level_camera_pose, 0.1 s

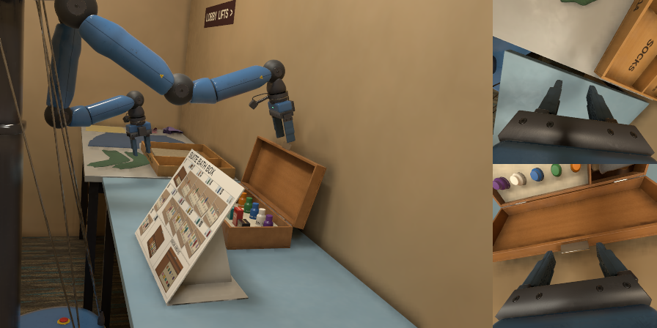R 159 220 1608, 30 95 11, -33 0 94, 78. L -402 408 1992, 17 98 11, 81 -21 55, 48. Base. Camera 1344, 2 20 98, 99 -11 0
R540555652530595511467500594078 L400602748517598511581479555048 B500500500

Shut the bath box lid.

R540558652531594511467500594074
